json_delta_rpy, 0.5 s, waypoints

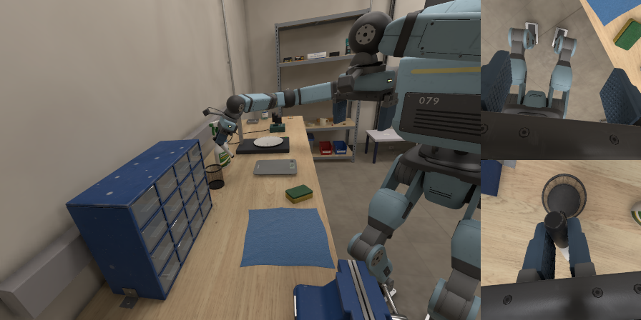R 674 -625 229, 46 -24 -85, -34 -94 8, 17. L 588 -52 381, 0 0 -100, 0 -100 0, 94. Camera 1078 213 533, -47 -79 -41, -83 55 -12

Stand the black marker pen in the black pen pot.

{"right": {"position": {"x": 38.0, "y": -26.4, "z": 0.8}, "rotation": {"roll": -2.7, "pitch": -18.2, "yaw": -6.4}, "grip": 0.00}, "left": {"position": {"x": 0.1, "y": 0.4, "z": 0.1}}}
